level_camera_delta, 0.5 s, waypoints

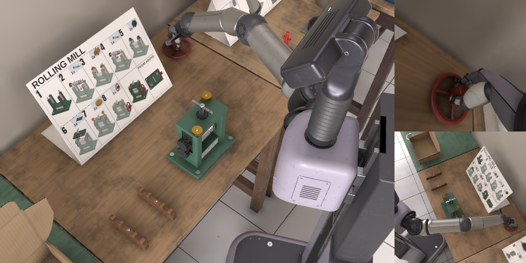R -77 1220 1283, 0 100 0, -47 0 88, 18, tips 13 26 104, 18 55 105, 3 58 105, -11 53 102. Base. Camera 1241, 0 81 59, 100 0 0

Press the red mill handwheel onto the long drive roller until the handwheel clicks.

R500462500494500504485t502522491i499485495m500487496r500497500 B500500500
